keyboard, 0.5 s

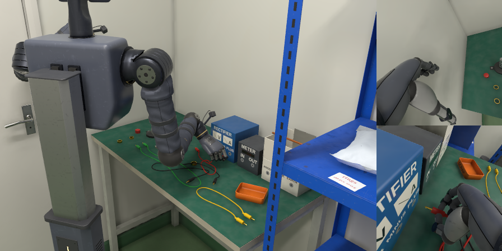R 145 756 1382, 29 93 21, 61 -1 -80, 1, tips 18 36 106, 18 58 107, 7 45 63, -10 43 55, -22 42 51. L -424 382 1674, 0 100 0, -29 0 -96, 96, tips 15 12 123, 21 -106 124, 4 -106 125, -13 -107 122, -28 -104 102. Base. Camera 785, 0 39 92, 100 0 0

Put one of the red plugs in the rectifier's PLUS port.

R> d12 f2 w10 x1
